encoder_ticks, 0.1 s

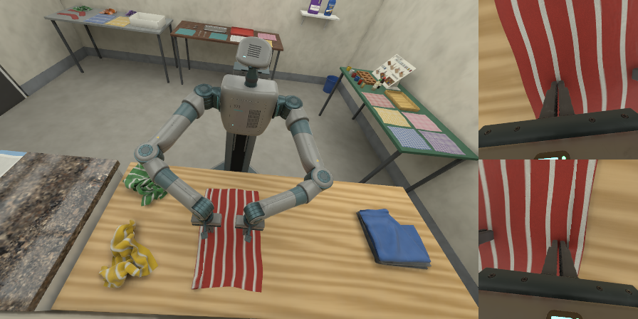R joints 78 28 -90 87 -97 79 -121, 659 -117 819, 0 10 -99, 0 -99 -10, 6. L joints 77 19 -89 84 78 -85 64, 653 62 815, 0 0 -100, 0 -100 0, 5. Torso joints 685. Base. Camera 941 -53 1752, -63 4 -77, -6 99 11
2937,2370,1027,3038,940,2946,668,6,2926,2269,1038,3000,2936,1076,2782,5,685,0,0,2048

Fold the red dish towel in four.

2938,2370,1027,3038,940,2946,668,8,2924,2267,1037,2997,2934,1077,2781,7,685,0,0,2048
